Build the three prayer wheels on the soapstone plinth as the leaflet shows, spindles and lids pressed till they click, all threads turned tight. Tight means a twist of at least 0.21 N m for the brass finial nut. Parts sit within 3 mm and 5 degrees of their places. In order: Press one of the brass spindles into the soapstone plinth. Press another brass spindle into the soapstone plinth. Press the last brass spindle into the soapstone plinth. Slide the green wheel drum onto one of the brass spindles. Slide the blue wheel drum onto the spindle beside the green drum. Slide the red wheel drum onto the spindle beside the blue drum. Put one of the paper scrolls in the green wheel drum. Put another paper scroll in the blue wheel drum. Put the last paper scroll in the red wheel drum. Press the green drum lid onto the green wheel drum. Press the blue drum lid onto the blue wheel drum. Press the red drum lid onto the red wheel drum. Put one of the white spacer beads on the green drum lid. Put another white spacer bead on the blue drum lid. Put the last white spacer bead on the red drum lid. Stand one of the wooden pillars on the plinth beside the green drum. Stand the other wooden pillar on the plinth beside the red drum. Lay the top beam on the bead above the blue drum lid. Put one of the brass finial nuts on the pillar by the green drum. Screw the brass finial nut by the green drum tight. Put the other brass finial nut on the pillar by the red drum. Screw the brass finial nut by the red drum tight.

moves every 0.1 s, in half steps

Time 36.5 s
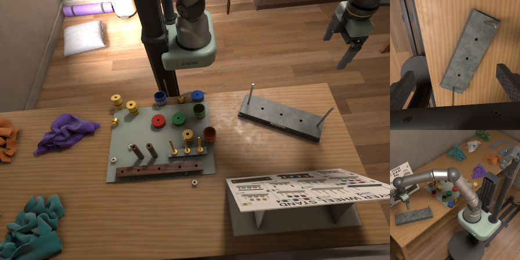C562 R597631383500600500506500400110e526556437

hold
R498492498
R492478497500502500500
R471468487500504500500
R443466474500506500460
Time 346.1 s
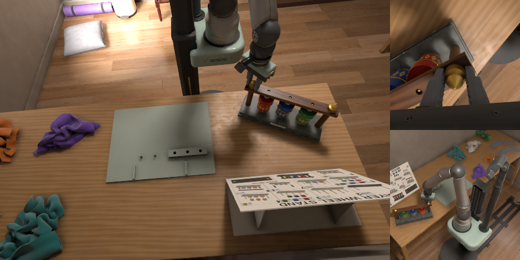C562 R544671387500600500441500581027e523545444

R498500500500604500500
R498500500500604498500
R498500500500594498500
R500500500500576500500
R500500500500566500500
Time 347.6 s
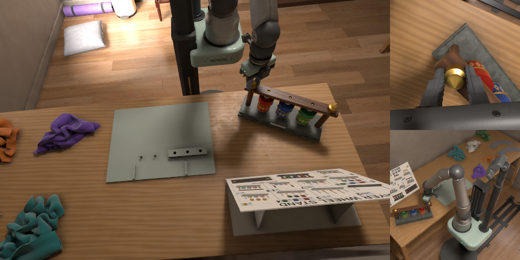C562 R544671387500600500587500550027e525545444

R498500500500516500500
R500502500500520500500e515500505
R500502500500520500500e529500509
R500502498500520500500e533502509
R500500498500518500500e529502509
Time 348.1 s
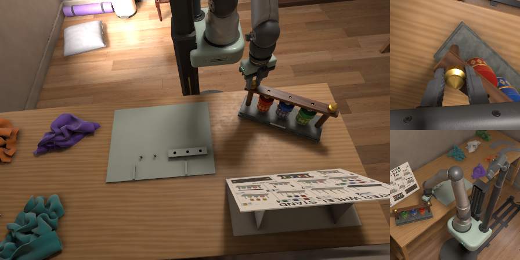C562 R544671387501600500594500534027e530545446

hold
hold
hold
R498502500500512500500e521500504
R498502500500524500500e539502510
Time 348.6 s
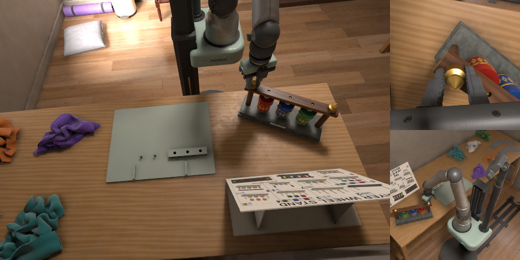C562 R544671387501600500596499528027e533546447

R500502500500528502500e545506511
R500500500500526502500e545508511
R500500500500518500500
Re515502505
R498500500500504500500
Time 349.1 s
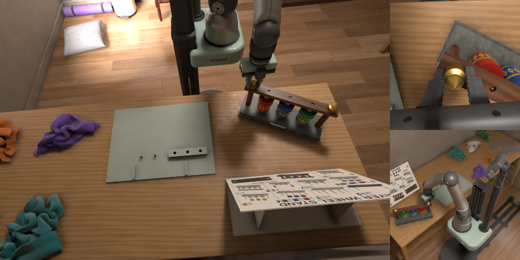C562 R544671387500600500599500512027e542547449

hold
R498500500500502500513
hold
hold
hold
hold
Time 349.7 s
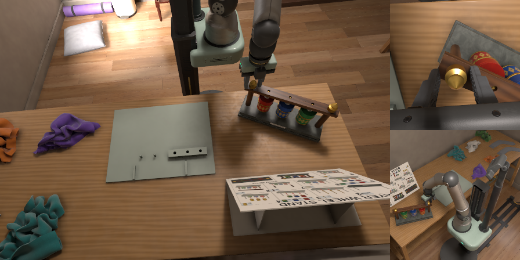C562 R544671387500600500599500511040e542547449

R502492500
R502482500e500498516
R500464500e503496532
R500446500500500500530e503494544
R500434500e503494550
